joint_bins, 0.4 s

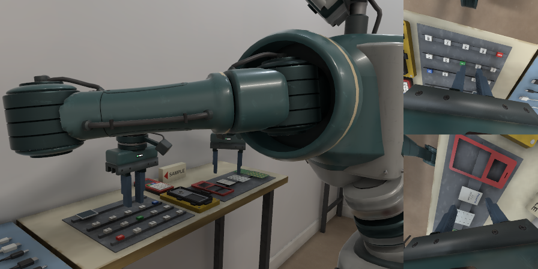R joints 80 46 -89 109 -98 87 -60, 429 -180 53, 0 0 -100, 83 55 0, 64. L joints 81 53 -87 114 83 -88 61, 411 209 67, 0 -1 -100, 0 100 -1, 23. Torso joints 344. Base. Camera -149 642 341, 63 -76 -17, -76 -65 2

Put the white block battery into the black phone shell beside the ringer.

126 126 130 129 125 129 188 148 131 129 125 130 128 130 128 53 127 128 128 128
